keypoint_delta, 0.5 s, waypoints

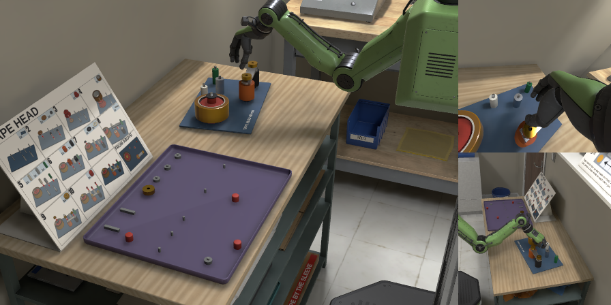R 17 787 1766, -24 97 -10, -38 1 93, 40, tips 15 20 124, 24 75 125, 7 74 125, -10 40 66. Base. Camera 918, -1 54 84, 100 2 0

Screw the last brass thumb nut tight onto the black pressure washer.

R400495389561505514510505474t500500500i500500500m500500500r500500500 B500500500
